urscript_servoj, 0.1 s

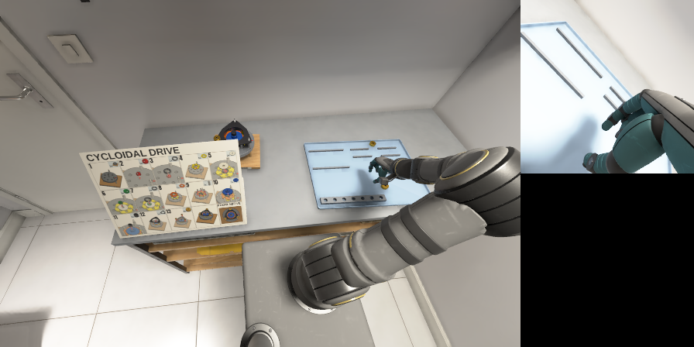R joints 80 28 26 115 48 25 -97, 370 -297 65, 0 0 -100, 100 -5 0, 21, tips 13 16 104, 13 62 105, 6 36 62. Torso joints 530. Base. Head -6 57. Camera 9 150 690, 55 -6 -83, -10 -99 0
servoj([1.3945, 0.4940, 0.4619, 2.0087, 0.8327, 0.4291, -1.6988])
rq_move(189)
set_thumb([0.013, 0.016, 0.104])
set_index([0.013, 0.062, 0.105])
set_middle([0.006, 0.036, 0.062])
set_torso([0.530])
set_base([0.000, 0.000, 0.0000])
set_head([-0.1032, 0.9872])

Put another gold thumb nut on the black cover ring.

servoj([1.4189, 0.5680, 0.4012, 1.9143, 0.8144, 0.4408, -1.6796])
rq_move(188)
set_index([0.013, 0.063, 0.105])
set_base([0.000, 0.000, -0.0001])
